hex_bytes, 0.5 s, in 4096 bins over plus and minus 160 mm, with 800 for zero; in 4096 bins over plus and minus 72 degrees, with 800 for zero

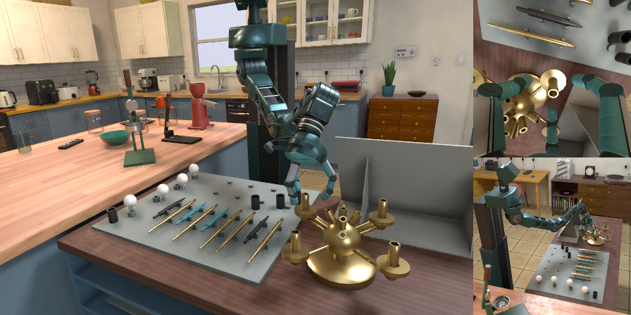R 155 341 708, 0 100 -2, 72 1 69, 75, tips 0 -46 152, 40 23 152, -40 23 152. Base. Camera 481, -2 31 95, 100 6 0

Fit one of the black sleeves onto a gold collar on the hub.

98575A68080780C7E9ABE80089F7FA76F7A48008917A4800800800800
